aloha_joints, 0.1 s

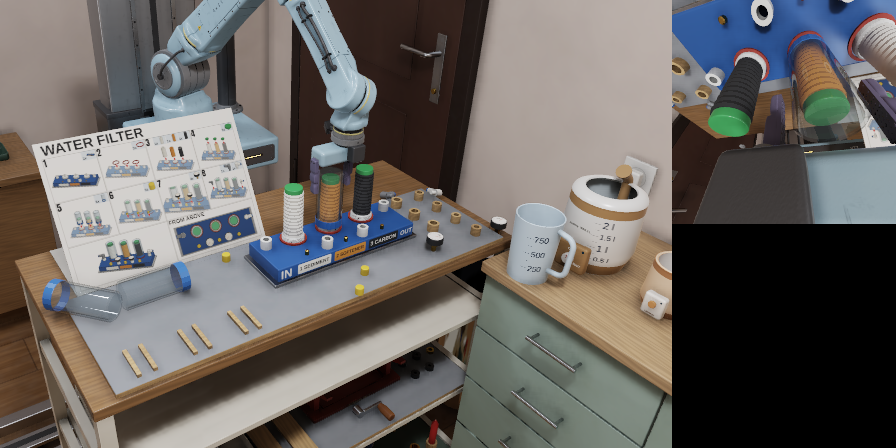R joints -20 39 -6 100 -7 50 -3, 564 146 962, -2 0 -100, 1 -100 0, 72. Torso joints 567. Base. Camera 1547 -616 1584, -69 52 -51, 58 81 5
[-0.358, 0.678, -0.111, 1.739, -0.124, 0.869, -0.044, 1.00, 0.567, 0.000, 0.000, 0.000]

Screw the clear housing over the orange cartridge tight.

[-0.262, 0.645, 0.025, 1.806, -0.234, 0.821, -0.411, 1.00, 0.567, 0.000, 0.000, 0.000]
